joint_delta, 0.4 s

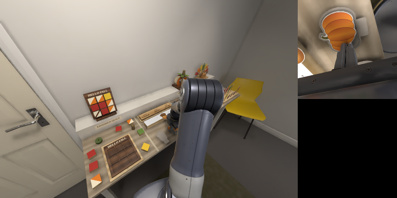R joints 24 32 100 3 45 54, 438 -162 37, 7 1 -100, -98 -17 -7, 0. Torso joints 419. Base. Camera 25 130 664, 78 -21 -59, -26 -96 0

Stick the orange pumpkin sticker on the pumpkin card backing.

R480530461453557550513 B500500500
